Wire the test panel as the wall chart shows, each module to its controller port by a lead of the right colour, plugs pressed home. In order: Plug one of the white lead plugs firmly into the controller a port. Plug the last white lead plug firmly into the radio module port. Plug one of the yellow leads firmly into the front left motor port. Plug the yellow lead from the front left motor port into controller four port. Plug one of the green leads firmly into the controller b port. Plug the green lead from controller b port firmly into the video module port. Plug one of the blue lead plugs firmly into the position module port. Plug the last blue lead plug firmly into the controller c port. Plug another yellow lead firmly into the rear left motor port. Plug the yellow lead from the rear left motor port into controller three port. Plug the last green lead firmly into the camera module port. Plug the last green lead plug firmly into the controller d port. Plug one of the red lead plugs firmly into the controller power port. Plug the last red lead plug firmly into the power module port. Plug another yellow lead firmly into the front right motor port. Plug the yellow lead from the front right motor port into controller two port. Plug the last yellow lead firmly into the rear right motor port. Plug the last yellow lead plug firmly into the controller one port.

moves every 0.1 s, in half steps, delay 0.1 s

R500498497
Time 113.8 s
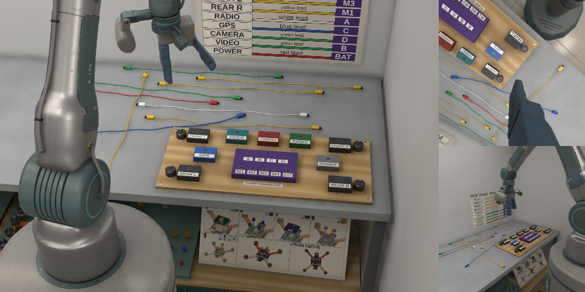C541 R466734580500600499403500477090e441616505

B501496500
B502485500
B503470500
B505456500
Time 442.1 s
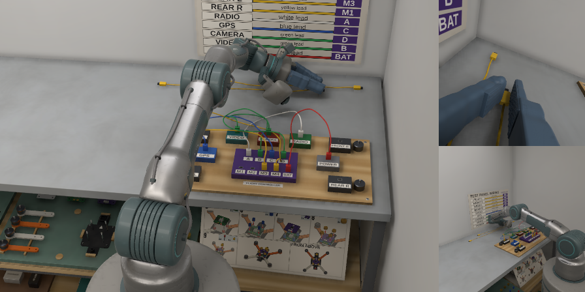C541 R569790645590540482484491402010e485731573

R496448426510534540500
R497456425513536542500
R496462426517536540500
R496466429518536539500
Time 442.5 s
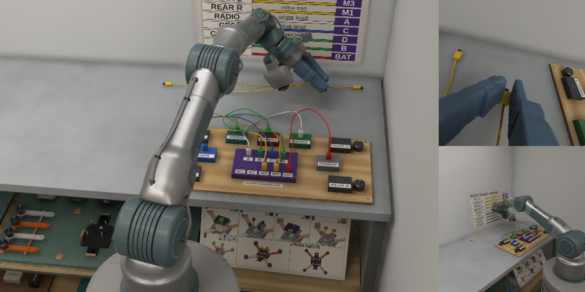C541 R569780631569565467463492408010e490717566

R498468430520538540500
R499472432523538540500
R498474433525538537500
R498476436527538533500
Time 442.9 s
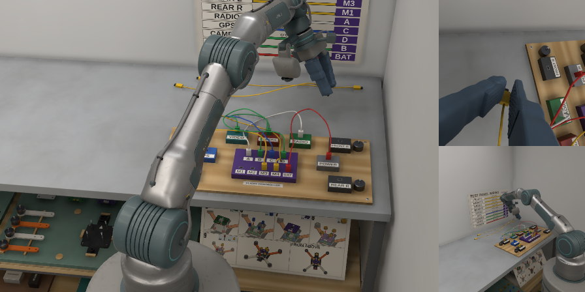C541 R568775616538585464441492419010e498706558

R500480437529538532500
R501482438531538531500
R502484441534538528500
R504484445535538524500
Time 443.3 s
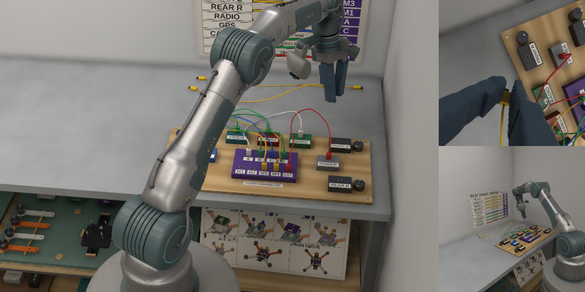C541 R568771604508597478423492437010e506695545

R504488448534538521500
R506494449534540518500
R509500449535542517500
R510506450533542513500
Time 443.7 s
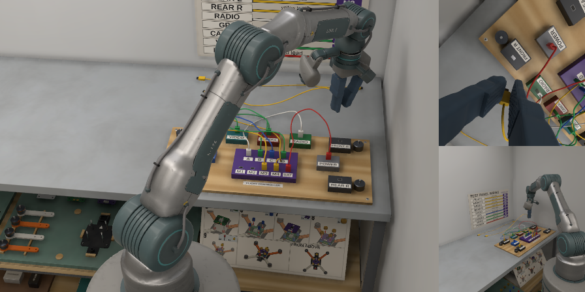C541 R570770593491600504408493461010e509683529

R511520456525546507500
R512536464513548502500
R509554482504538501500
R502564497502526501500
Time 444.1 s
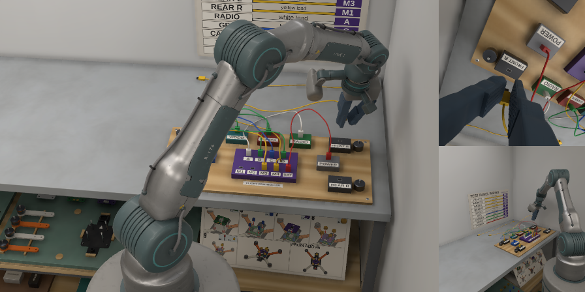C541 R572776585491597523401493493010e509676517

R496558502
R493540500501504498500
R494520498
hold
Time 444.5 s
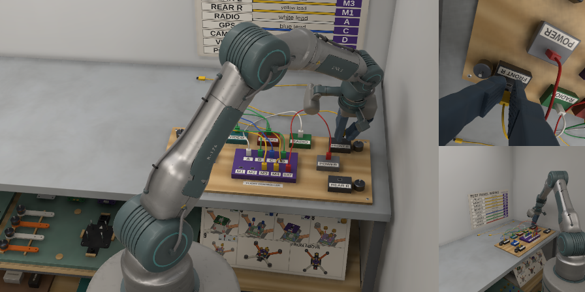C541 R572788585493597524400492501010e511678519

hold
R497496498
hold
hold
R496502499
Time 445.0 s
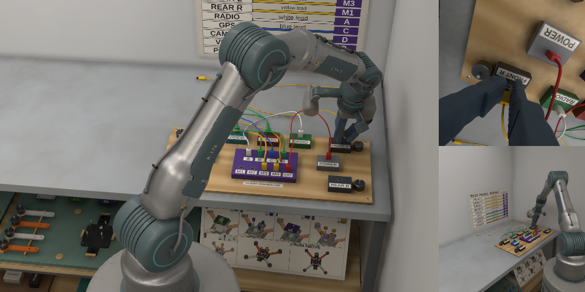C541 R572788585493597524400493501010e511678519

R494508501
R494508501497500500500
R496506499
R497506498
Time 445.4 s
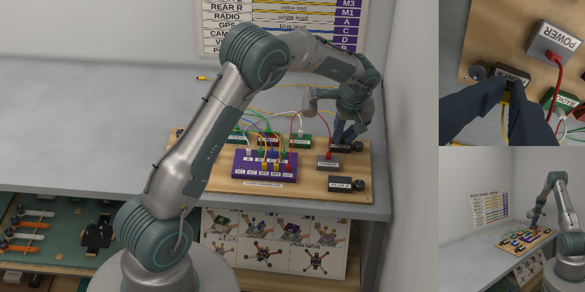C541 R571790585493597523400492501010e511678520

R497506498
R497504498
R497504498
hold
